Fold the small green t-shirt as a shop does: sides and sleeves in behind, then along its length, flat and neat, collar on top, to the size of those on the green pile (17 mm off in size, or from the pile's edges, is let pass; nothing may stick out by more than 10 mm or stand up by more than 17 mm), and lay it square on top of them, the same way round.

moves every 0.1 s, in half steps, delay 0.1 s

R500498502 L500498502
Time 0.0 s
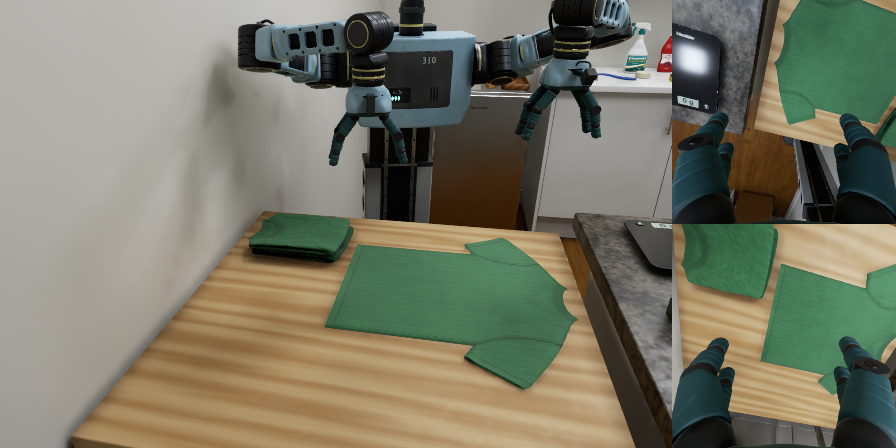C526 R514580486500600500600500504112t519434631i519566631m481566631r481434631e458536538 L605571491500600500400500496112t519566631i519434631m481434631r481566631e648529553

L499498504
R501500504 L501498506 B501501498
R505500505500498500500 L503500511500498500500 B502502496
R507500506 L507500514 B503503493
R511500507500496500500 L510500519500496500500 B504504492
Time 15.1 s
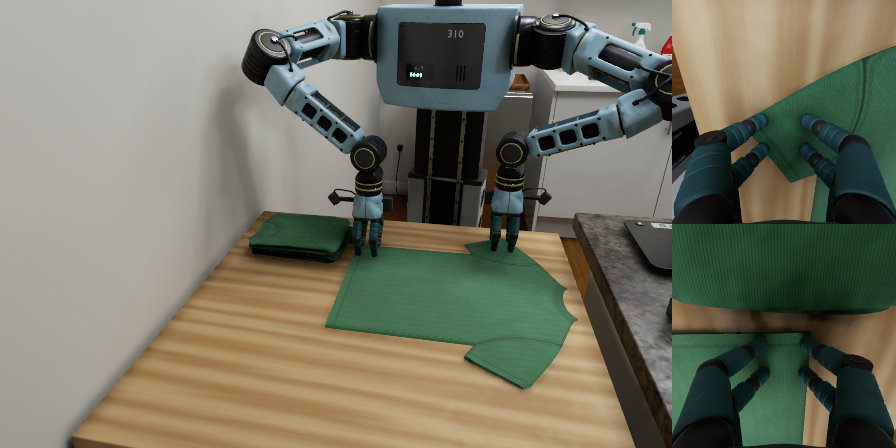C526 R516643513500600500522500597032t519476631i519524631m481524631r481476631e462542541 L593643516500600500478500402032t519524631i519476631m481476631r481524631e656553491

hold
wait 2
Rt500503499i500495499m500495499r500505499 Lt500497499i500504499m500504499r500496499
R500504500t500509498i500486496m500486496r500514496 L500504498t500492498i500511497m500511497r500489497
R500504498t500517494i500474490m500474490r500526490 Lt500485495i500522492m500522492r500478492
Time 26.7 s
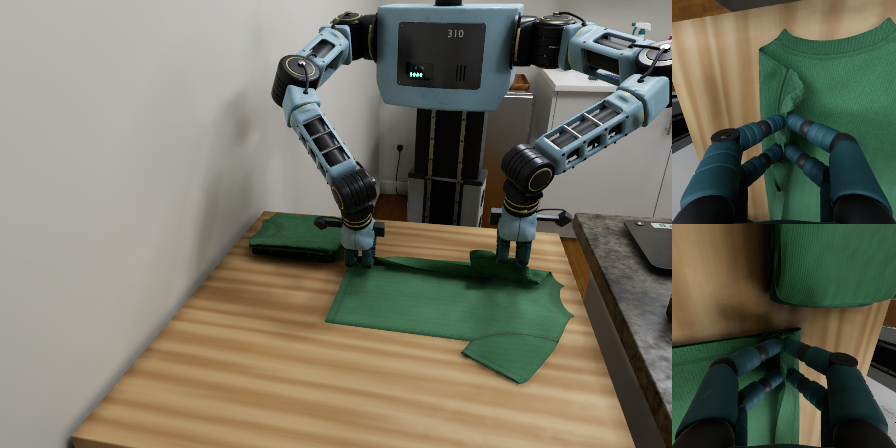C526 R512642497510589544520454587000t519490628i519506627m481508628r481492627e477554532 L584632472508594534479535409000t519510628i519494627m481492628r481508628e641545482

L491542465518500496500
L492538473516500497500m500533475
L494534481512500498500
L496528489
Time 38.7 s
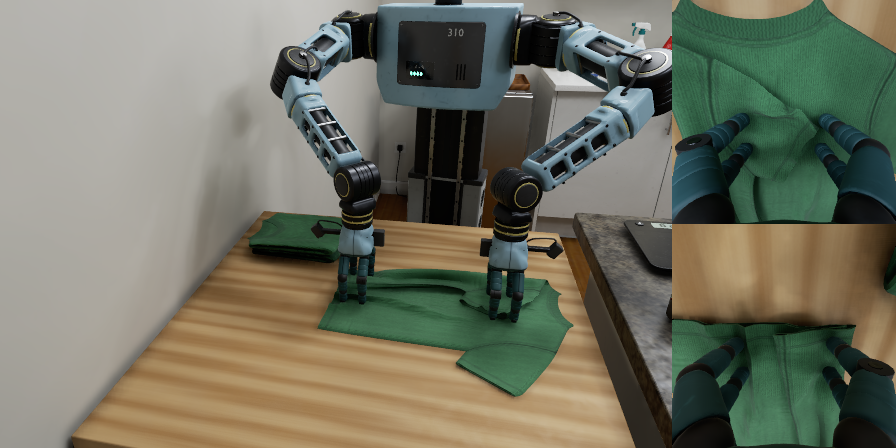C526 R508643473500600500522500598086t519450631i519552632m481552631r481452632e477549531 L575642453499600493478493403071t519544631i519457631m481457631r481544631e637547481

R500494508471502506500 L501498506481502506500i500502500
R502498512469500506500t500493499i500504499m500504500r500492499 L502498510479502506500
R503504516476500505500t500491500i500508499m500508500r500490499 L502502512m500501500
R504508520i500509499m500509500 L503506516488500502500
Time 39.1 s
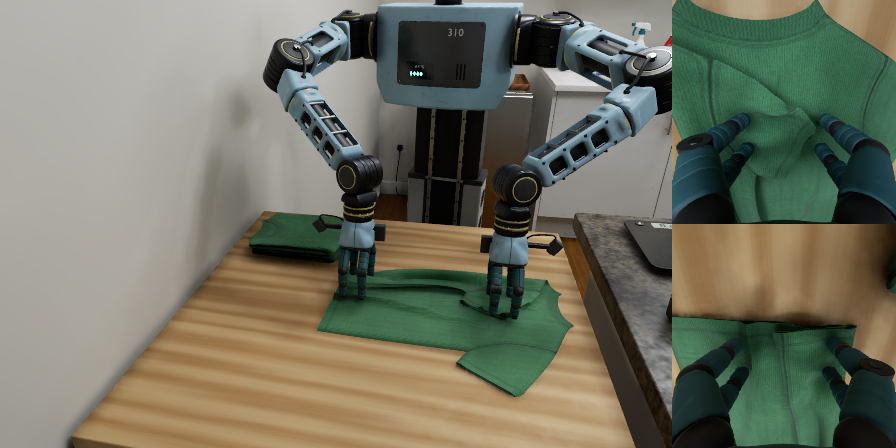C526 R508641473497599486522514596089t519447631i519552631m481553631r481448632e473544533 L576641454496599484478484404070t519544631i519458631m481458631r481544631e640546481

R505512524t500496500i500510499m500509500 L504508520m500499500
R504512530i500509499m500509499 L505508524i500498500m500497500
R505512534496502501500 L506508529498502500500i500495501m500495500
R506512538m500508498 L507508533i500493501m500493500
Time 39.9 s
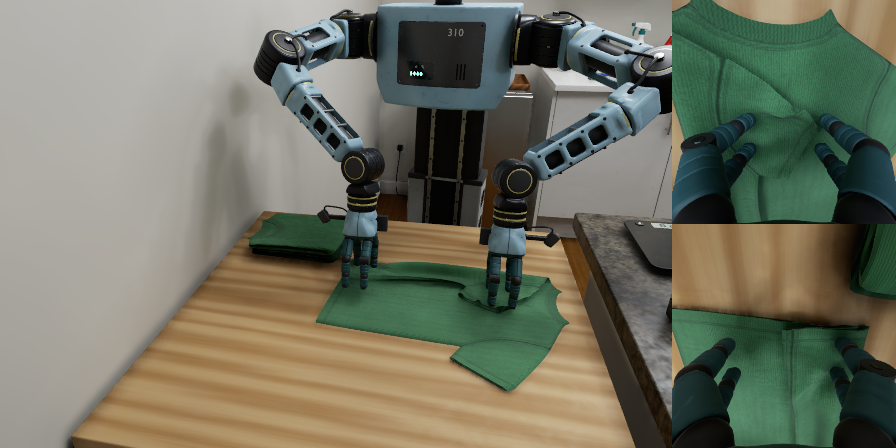C526 R510641481497599484523516596104t519441631i519561631m481561631r481442631e469542535 L577641460495598481477481405065t519544631i519462631m481460631r481544631e643547483

R507512544m500502500 L508510541498502500500i500487500m500491500
R507512545i500501500m500501500 L509510543i500487500m500491500
R507512545i500501500 L509512543498502498500i500487499
R507512545496502501500i500501500m500501500 L510512541i500487499m500492500
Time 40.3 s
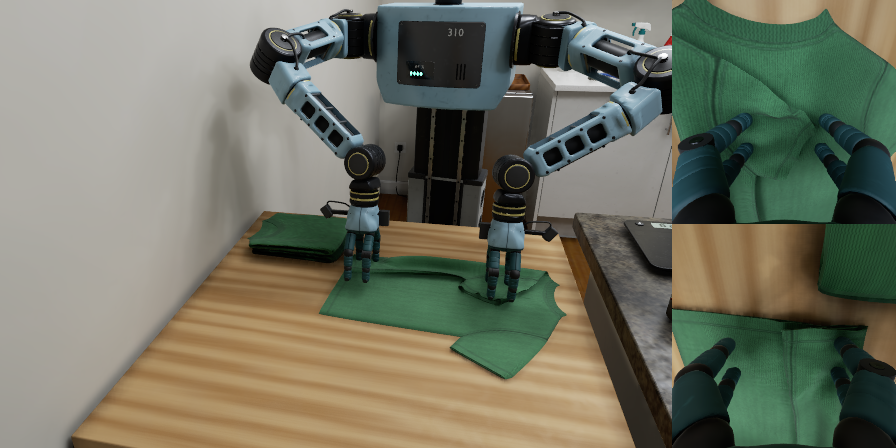C526 R512641489497599484524516596103t519441631i519560631m481561631r481442631e466540537 L578641467495598481476481405069t519544631i519458631m481456631r481544631e646547484

R509512543i500501500m500500499 L510512541498502500500
R509512543i500501500m500499500 L510512539498502500500
R508512541494502501500 L510512539i500490500
R506512540i500502499 L510510537
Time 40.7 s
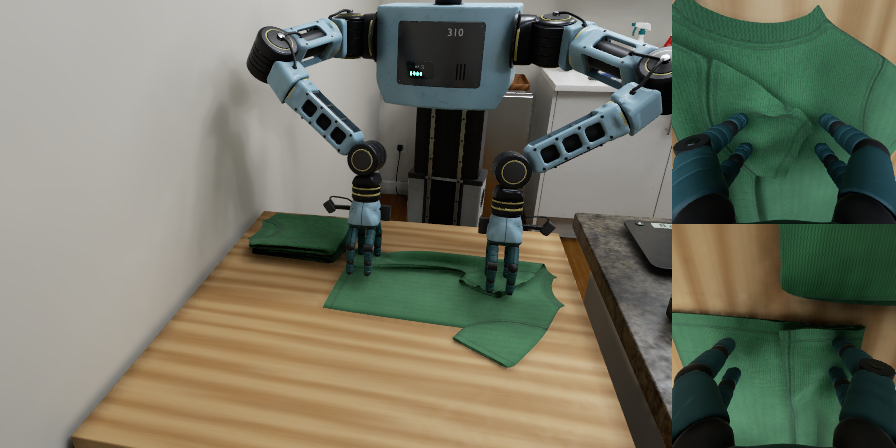C526 R513641495497599485525516596100t519441631i519558632m481559631r481442631e465540538 L579641473495598482475481405073t519544631i519454631m481456631r481544631e647547485

R506512538 L509510535
R505510534i500504499 L509510533i500493500
R504510532496502501500i500505499 L508510529496502501500
R503510526i500505499 L507510525i500494500m500495500
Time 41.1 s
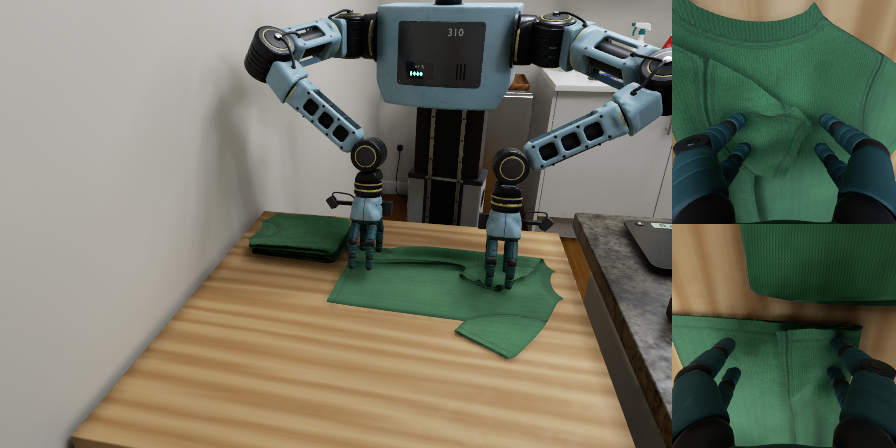C526 R514641500497599484525516595099t519441631i519556631m481558631r481442631e463540539 L580641478496598482474482405074t519544631i519453631m481454631r481544631e649548486

R502510520i500505499m500503500 Li500495500m500496500
Ri500505499
Li500495500
Rm500504499 Li500495500m500497500
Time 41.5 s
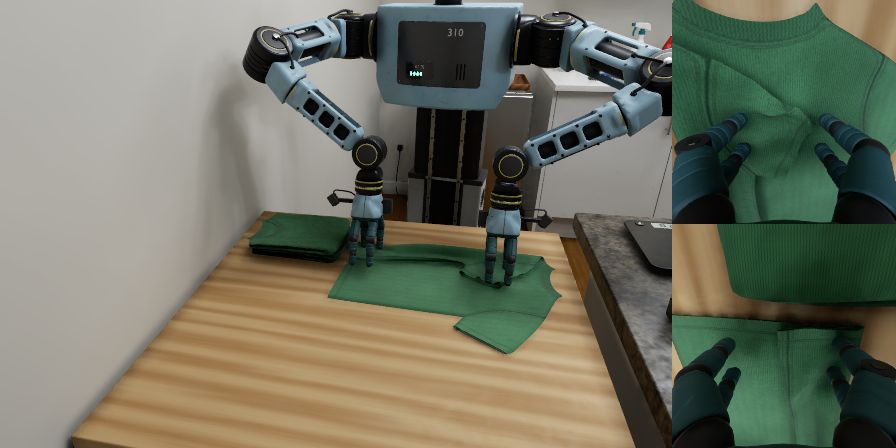C526 R514641503497599484526516595101t519441631i519559631m481557631r481442631e462540540 L581641480496598482474482405073t519544631i519454631m481454631r481544631e649548486

Ri500504500 Li500495500
hold
R500504502i500503500m500504499 L501502504498500500500i500496500m500497501
R500494502e495508505 L500488502498504500500
R498484500e488502511 L500476498500508500500m500498501
R498474498498500500500i500501500e486502513 L497466495500512500500i500497500
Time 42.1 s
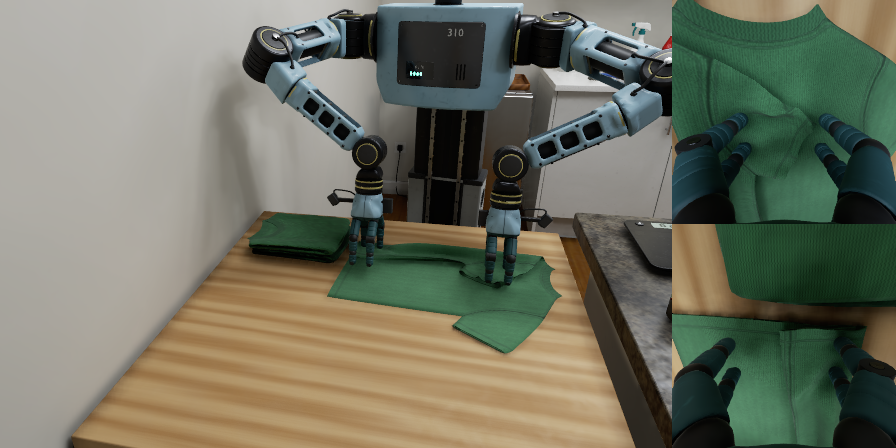C526 R515641503497599484526516595103t519441631i519561631m481560631r481442631e462541541 L581640480496598483473482405075t519544631i519453631m481453632r481544631e650548486

R494470493500500500500t500512500i500488500m500487500r500512500e490498510 L495464485502512498500t500488500i500510500m500509499r500488500
R493472487504500499500 L490468471502514498500
R489476474t500511500i500488500m500487501r500512500 L486474452504514497500t500488500i500511500m500509499r500488500
R486480460504500499500t500511500i500488500m500487500r500512500 L481480437504516497500t500488500i500511500m500511500r500488500
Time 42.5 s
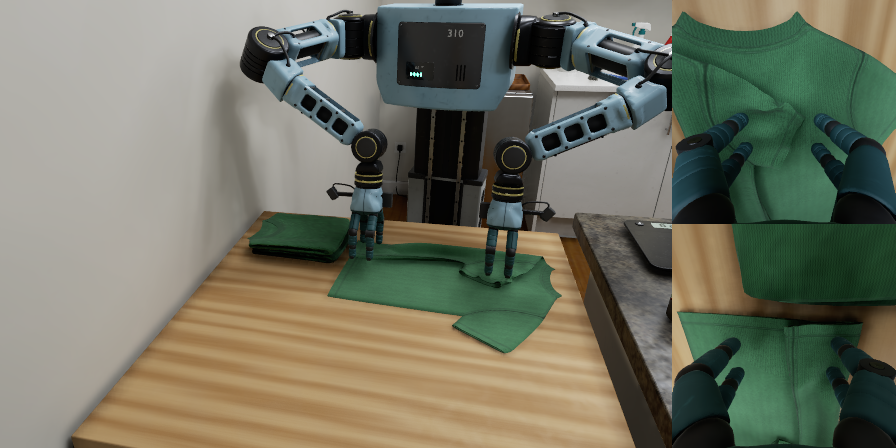C526 R514636502497599485526515595085t519451631i519552631m481551631r481451631e460540542 L580635477495599484466483407059t519534631i519459631m481459631r481535631e650545486

R482484451504500499500t500512500i500488500m500487500r500512500 L479484429505518497500t500495500i500512500m500512500r500495500
R481488447506500499500t500512500i500488500m500488500r500512500 L477490427505520497500t500495500i500512500m500512500r500495500
R479492447t500512500i500488500m500488500r500512500 L477494427505520497500t500496499i500504499m500504499r500495499
R479496447506502499500t500512500i500488500m500488500r500512500 L477498427505520497500t500486496i500517495m500516495r500480494
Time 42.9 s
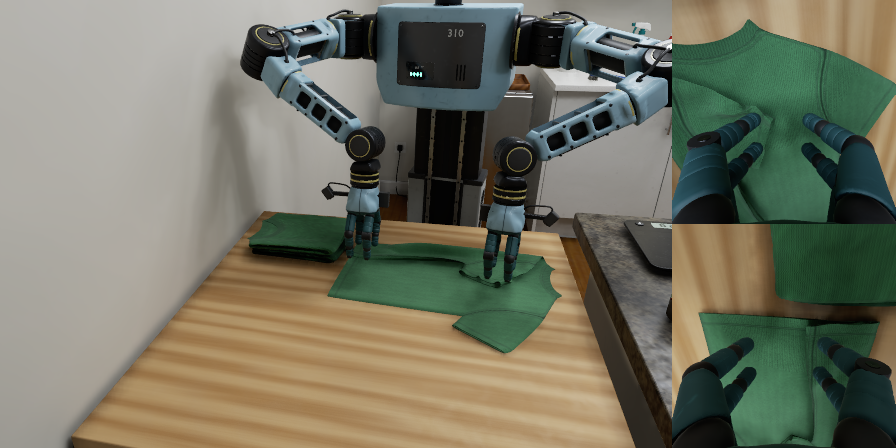C526 R511634494497599488526512596059t519464631i519540631m481538631r481463631e461539541 L577633465496599488457487411039t519526631i519471631m481471631r481528631e646543483

R479498447t500507500i500488500m500488500r500511500 L479500425505518497500t500497499i500506499m500505499r500495499
R479500447506502499500t500506500i500489500m500495500r500505500 L479500425504518497500t500490497i500519495m500518495r500484495e451500481
R479502447i500495500m500495500r500505500 L477500425504520497500t500506502i500497502m500497502r500507502
R479502447504500499500m500498500r500502500 L477500427504520497500i500495502r500507502
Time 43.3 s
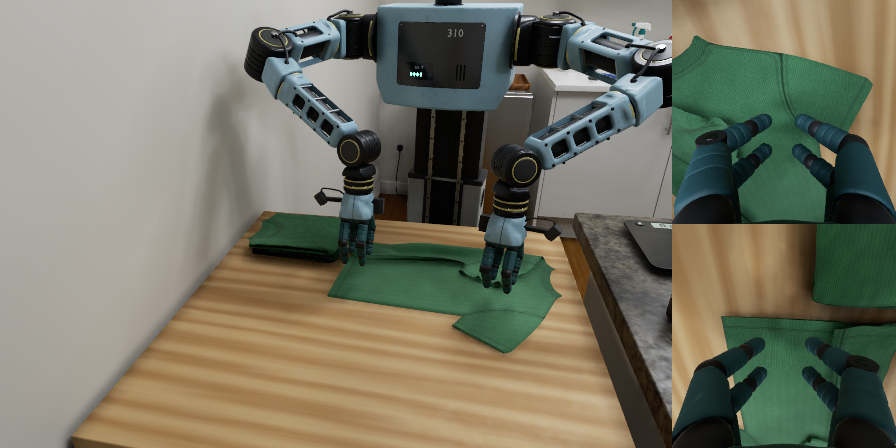C526 R508634486498600491527510596039t519473631i519528631m481527631r481473631e463540539 L574633455497600491448491415022t519519629i519481629m481480629r481517629e641544481

R479502449504500499500t500505498i500493498m500491498r500509498 L477502429505520497500m500492503r500510503
R482504453504500499500t500501500i500498500m500498500r500501500 L480502433505518497500
R483506455504500499500 L481506437504518497500
R485510458504500499500t500498501 L482510440504516497500
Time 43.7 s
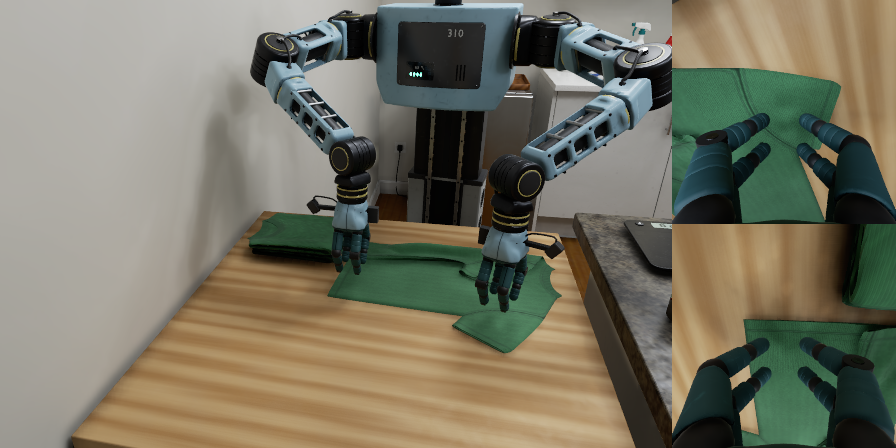C526 R505634476498600494527506596030t519478631i519523631m481523631r481478631e468544536 L570633442498600496438495422031t519524631i519477631m481476631r481523631e630545478

R486514462504500499500 L483516446502516498500
R487516466 L484522450502514498500
R488520470502500500500 L487522456502514498500
R491518473502500500500 L489522464502512498500
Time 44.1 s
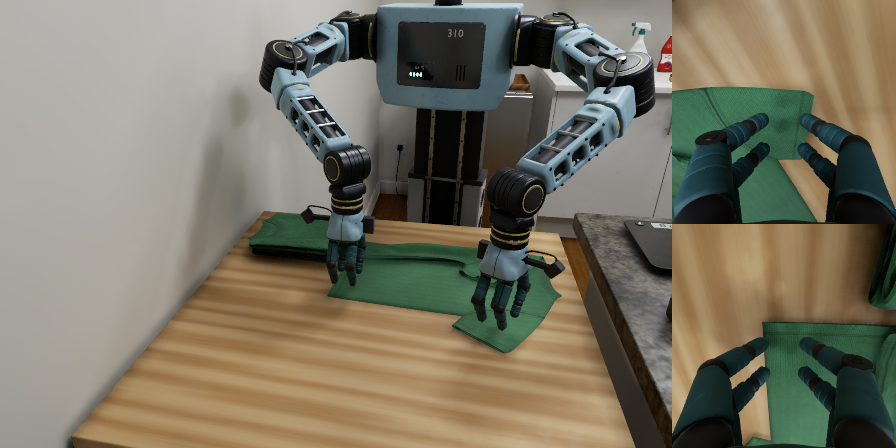C526 R502637470499600497527503596032t519476631i519524631m481524631r481476631e473547533 L567636432499600498431498427031t519524631i519476631m481476631r481524631e621549478

R494514481 L491518473502510500500
R496508489
hold
hold
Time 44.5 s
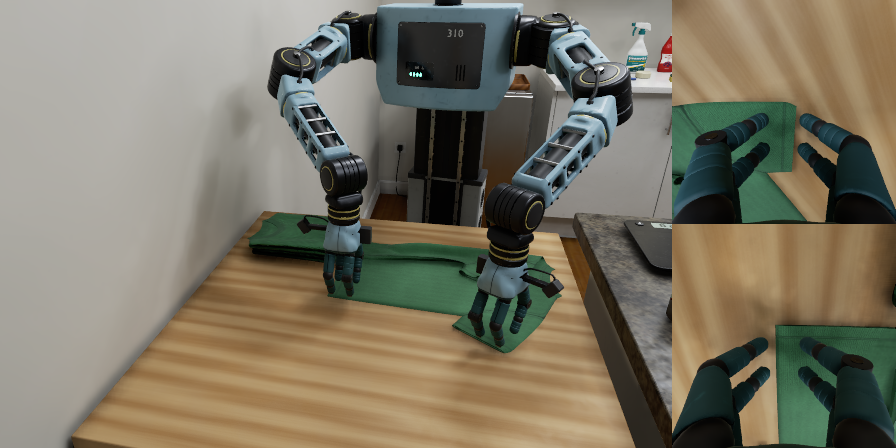C526 R501639466499600498527502596032t519476631i519524631m481524631r481476631e476550532 L566639428499600500428499431031t519524631i519476631m481476631r481524631e615552478

L500498502
hold
hold
R500504502 L500502502
R500508502502500500500 L500506500
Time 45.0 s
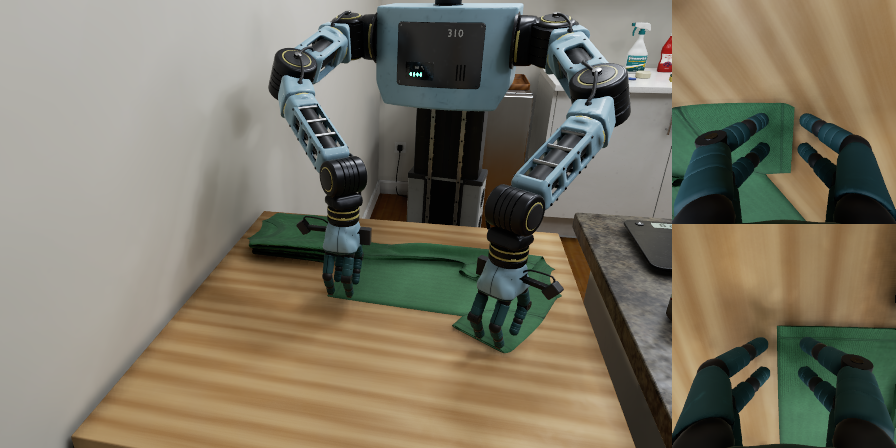C526 R501639466499600498527502596032t519476631i519524631m481524631r481476631e476550532 L566639427499600499428499431031t519524631i519476631m481476631r481524631e615552479

R500512502 L498512500500500498500
R500514500 L496514501
R498516500502500500500 L496514501
R498514500 L496512501
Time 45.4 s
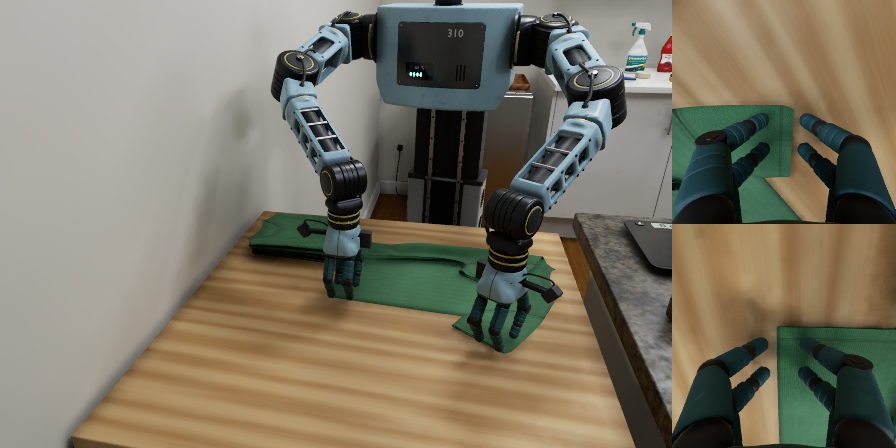C526 R501641466499600499527501596032t519476631i519524631m481524631r481476631e478552531 L565641427500600499428500431031t519524631i519476631m481476631r481524631e613554479

R498510502502500500500 L498508500500500500500
R500504502
hold
L501498504
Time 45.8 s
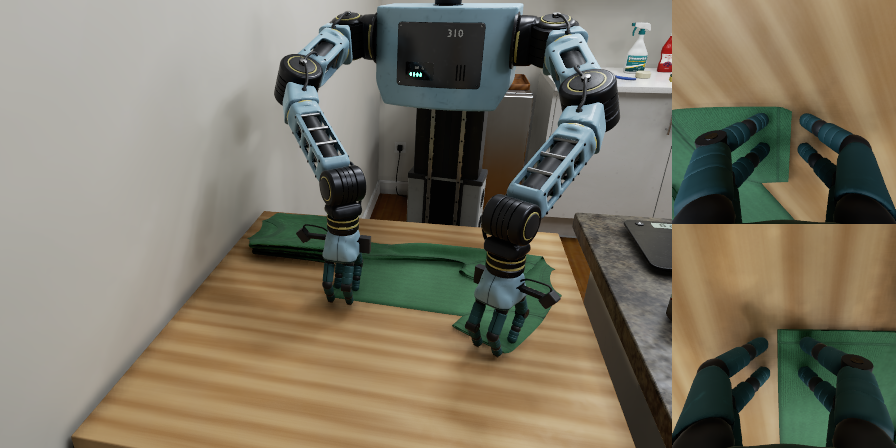C526 R501643466500600500527500596032t519476631i519524631m481524631r481476631e479553531 L565643427500600500428500431031t519524631i519476631m481476631r481524631e611555479

hold
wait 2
R499502504 L501500504
L501502504
R499504504 L501504504
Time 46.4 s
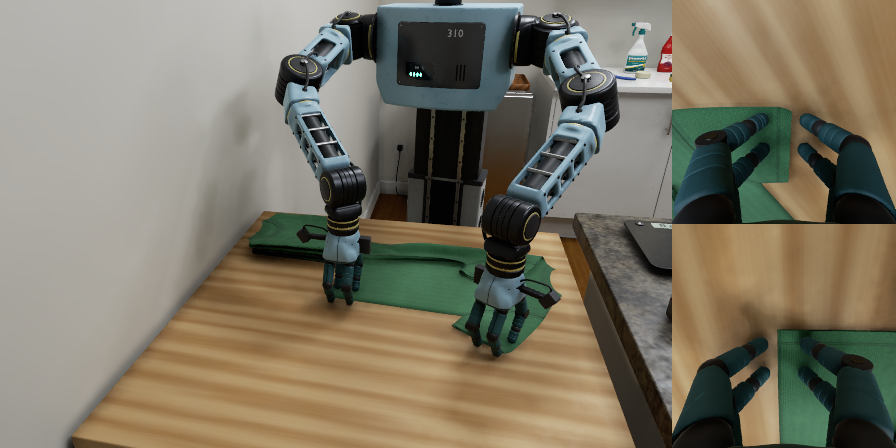C526 R501643466499600500527500596032t519476631i519524631m481524631r481476631e479553531 L565643427500600499428500431031t519524631i519476631m481476631r481524631e611555479

R500506502 L500506502
hold
R500504502
hold
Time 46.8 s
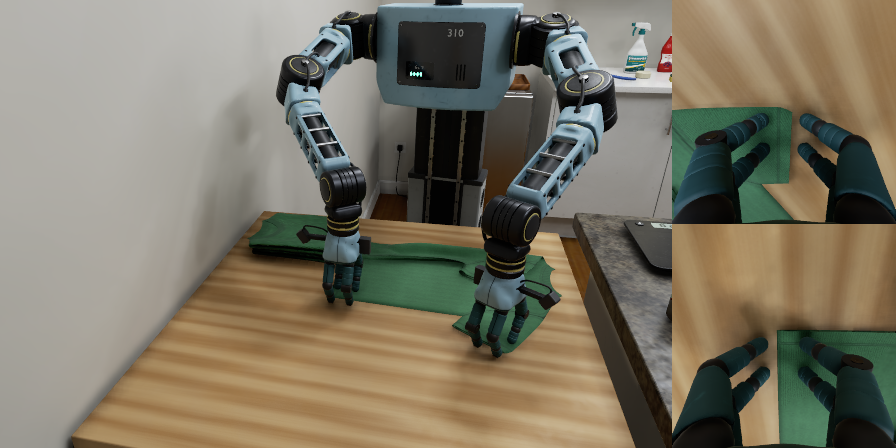C526 R501643466499600500527500596032t519476631i519524631m481524631r481476631e480554531 L565643427500600499428500431031t519524631i519477631m481476631r481524631e610556480

Li500499500
L501504504500500500500
hold
Lm500499501
hold
Li500498501
Rm500501501 L500504502
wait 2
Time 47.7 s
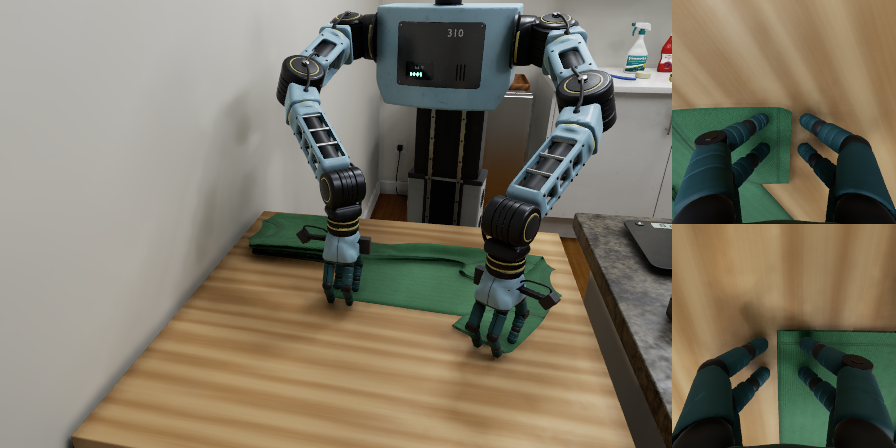C526 R501643466500600500527500596032t519476631i519524631m481524631r481476631e480554531 L565643427500600500428500431031t519524631i519476631m481476631r481524631e610556480

Ri500501500
R501504504m500502500 L503504504
R501504506t500501500i500499500m500499500r500501500 L503504505i500501500m500500501r500499500
R502504508t500505499i500494499m500494499r500506499 L506504507t500496499i500506499m500506499r500494499
R502504508t500504500i500497500m500497500r500504500 L506504507t500496500i500504500m500503500r500496500
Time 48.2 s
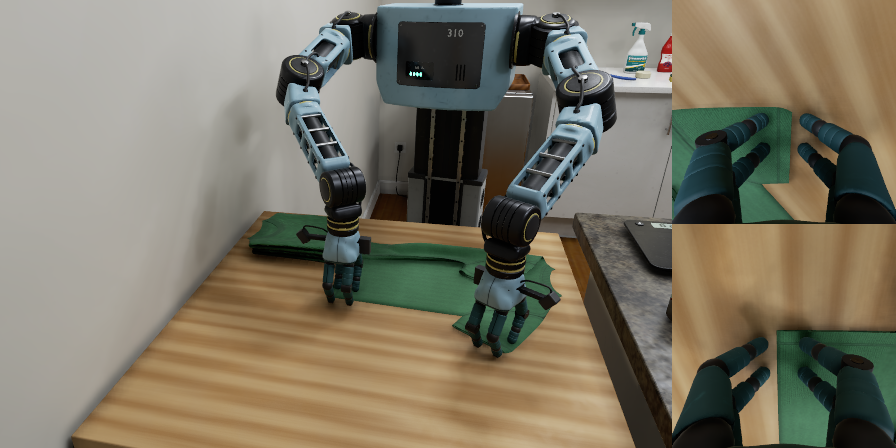C526 R501643466500600500527500596029t519477631i519523631m481522631r481477631e479554531 L565643427500600500428500431030t519523631i519477631m481478631r481523631e611556480

R502504508t500504499i500496499m500496499r500505499 L506504507t500497499i500504499m500504499r500496499
R502504508t500503500i500497500m500497500r500503500 L506504507t500497501i500503501m500503501r500498501
R502504508t500503499i500497499m500496499r500504499 Lt500499500i500503500m500502500r500497500
R502504508t500503500i500498501m500498501r500503500 L506504507t500495499i500508498m500508498r500491498
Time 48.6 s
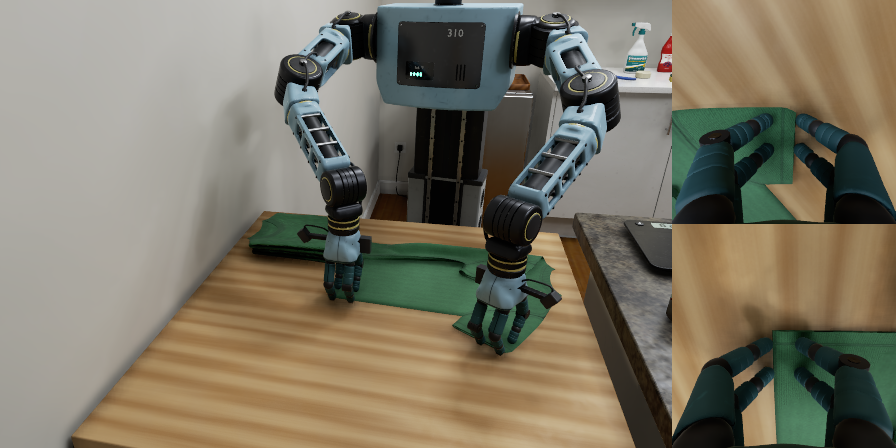C526 R501644467500600500527500596021t519482631i519518630m481518630r481482630e479553531 L566643428500600500428500431021t519519631i519482631m481482630r481519631e612555479

R502502508i500498501m500498501 Lt500490496i500515494m500515495r500484494
R502502508t500502500i500498500m500498500r500504499 L506502507t500490496i500515494r500485494
R502504508t500506498i500491497m500491497r500510497 L503502505t500492498m500511496r500489496
R502504508t500510496i500486495m500486495r500516494 L506500507t500495499i500507498m500508497r500493497
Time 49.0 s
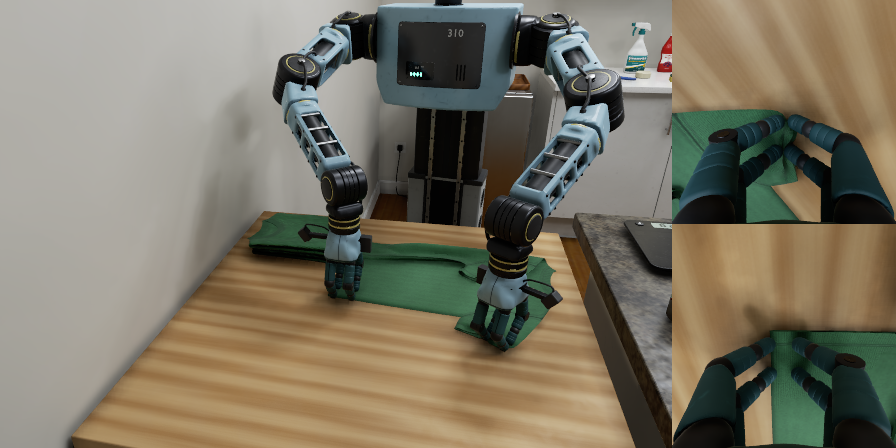C526 R502644468499600500527500596014t519485630i519515629m481514629r481486630e478553532 L567644428500600500428500431001t519511628i519494626m481492627r481508627e614555479

R502504508 L504502507r500493498
R502502508t500507498i500491497m500491497 L506502507t500496499r500492497
R502500510m500492497r500508497 L506502507t500495498i500507497m500508497
R502502510i500493498 L506504507r500491497
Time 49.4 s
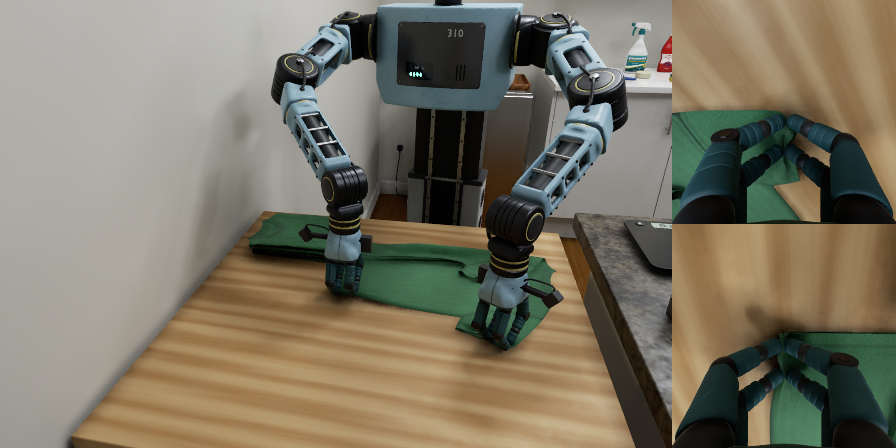C526 R502644469499600500527500596000t519491628i519507627m481508628r481493628e477553532 L567644429500600500428500431000t519510628i519494627m481492627r481508628e615555479

R502502510t500505499m500491497r500509497 L506504509
R502504508i500492497 L506504509m500508497
Rt500506498r500510496
Ri500491496m500490496
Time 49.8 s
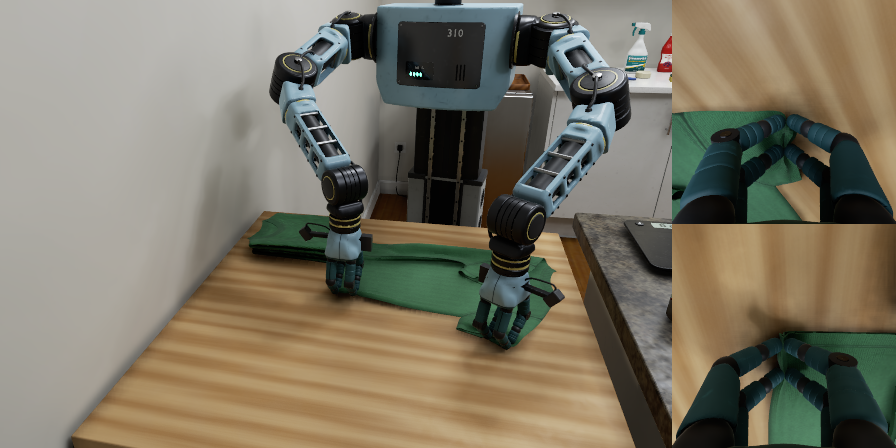C526 R502644470499600500527500596000t519491629i519508628m481508628r481492628e476552532 L568644430500600500428500431000t519510628i519494627m481493627r481508628e616554479

Rt500507498 L503504504i500508497
Lt500494498
Lr500490496
Rm500490496r500511496
Rt500507497i500490496 Lt500494498m500508497
hold
Rm500489496r500512495
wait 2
R501502506 L503496505
R502498508498500500500m500489495 L504486509498498500500
R504494509496500501500 L505478513496494501500
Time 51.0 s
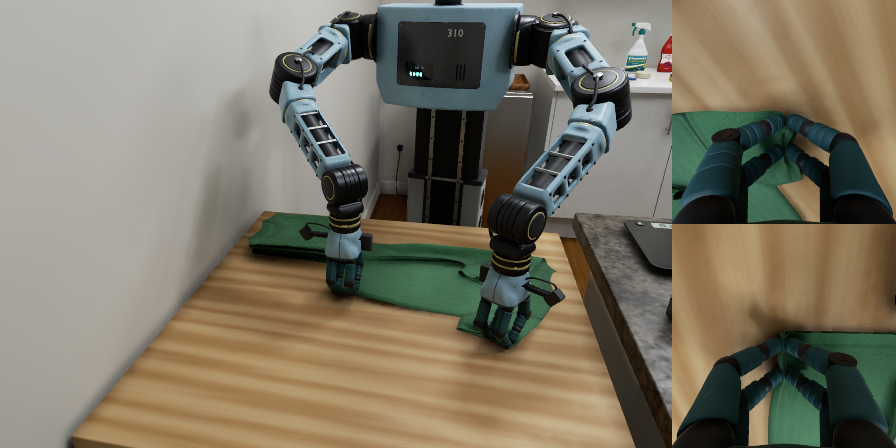C526 R502644470500600500527500596000t519492629i519508629m481508629r481492629e476552533 L568644430500600500428500431000t519510629i519494628m481493628r481508629e617554479

R504492511494500501500 L506470517494492501500t500493498
R505488513494500501500 L504464522494490501500
R503486514494500501500i500489495 L505462524494490501500i500509496m500509496r500489495
R502484512492500502500 L508460527494488501500m500510496
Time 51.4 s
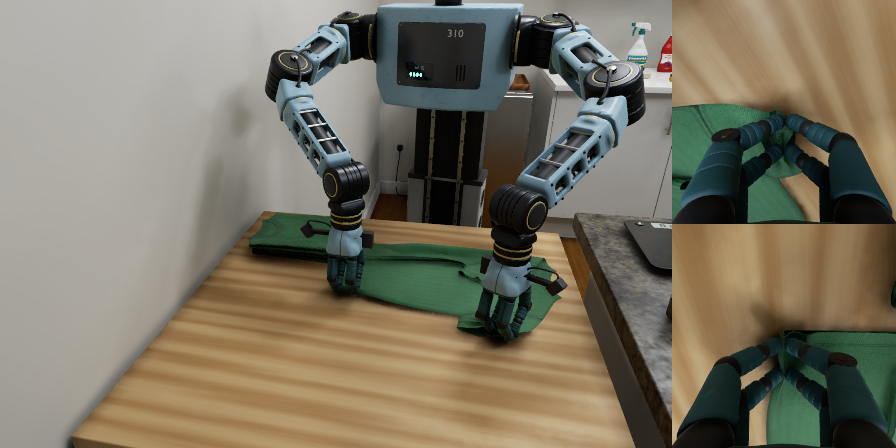C526 R503643471499600497527503596000t519492629i519508629m481508629r481492629e473550534 L569640432499600497431497428000t519510629i519493628m481493628r481508629e624550478

R503484514492500502500 L508460529493486504500t500493497i500510496
R503482516492500502500 L509460533493484504500
R504482518492500502500 L510460539493482504500
R504484520492500502500 L511460543493478504500r500488495
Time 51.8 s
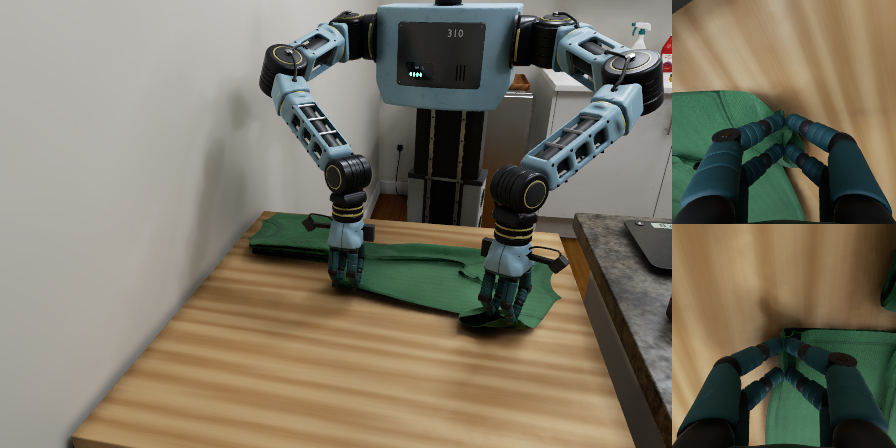C526 R503640473498600493527508596000t519492629i519508629m481508629r481492629e470547535 L570633436498600492437493423000t519510629i519494628m481493628r481508629e631545479

R504484522492500502500 L512462547493476506500
R505486524493500504500 L512464551493474506500
R507486523492500502500 L512468551493474506500
R504490518494500501500 L510478539495480505500
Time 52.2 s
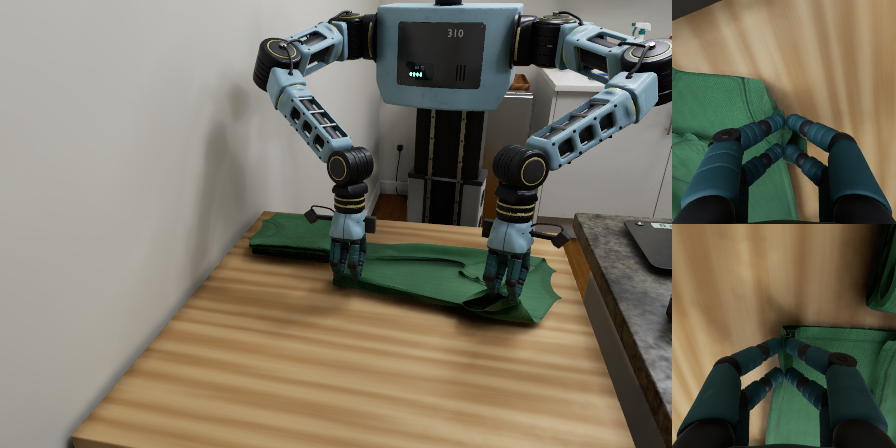C526 R504638476497599488527512595000t519492629i519508629m481508629r481492629e467544537 L572627443497599487448487416000t519510629i519494628m481493629r481508629e639541480

L507488523t500492497
hold
Li500510496
Lm500511496
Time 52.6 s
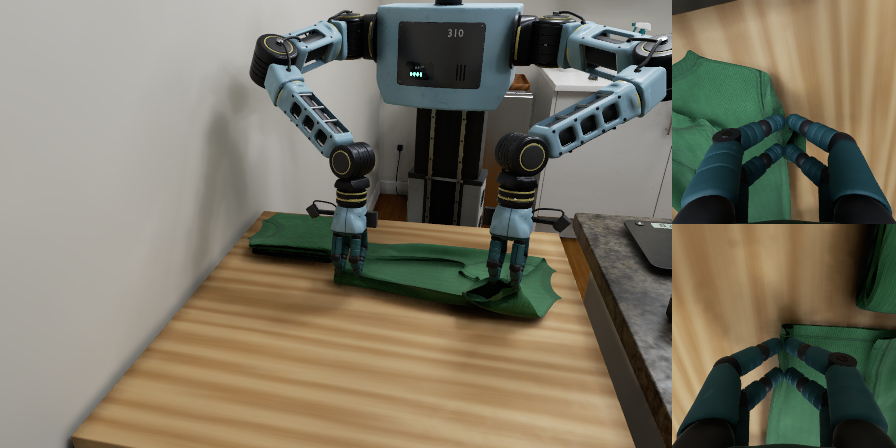C526 R504637477496599486527514595000t519492629i519508629m481508629r481492629e466544537 L573625447496599485454485412000t518510630i519493628m481493629r481508629e641541481

Li500511495
Lm500511495r500488494
hold
R501500504e514478487
Re521460482
